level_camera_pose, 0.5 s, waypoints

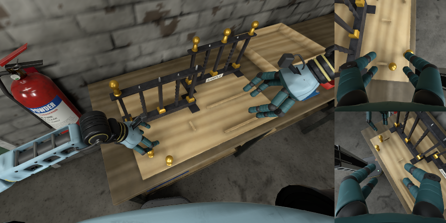R 249 342 265, -57 82 6, 10 0 100, 59, tips 18 -38 131, 19 37 131, -19 38 131, -19 -38 131. L -71 523 233, 50 83 26, 48 -1 -88, 58, tips 18 37 131, 19 -37 131, -19 -37 131, -19 38 131. Base. Head -6 56. Camera 696, 0 83 55, 100 0 0
R562585316443582506510500600059t500500500i500500500m500500500r500500500 L482631308550583526548499412058t500500500i500500500m500500500r500500500 B500500500 E500500

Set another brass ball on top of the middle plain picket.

R562586316442581506510500599059m500501500 L484648306553582523541499409058r500499499
